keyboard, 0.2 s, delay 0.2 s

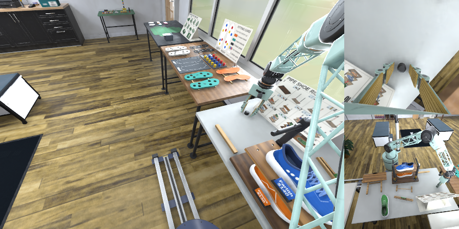R 576 702 666, -1 100 0, -73 -1 68, 58. Base. Head 37 48. Camera 731, 0 74 67, 100 0 0

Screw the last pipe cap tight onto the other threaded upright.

> x40
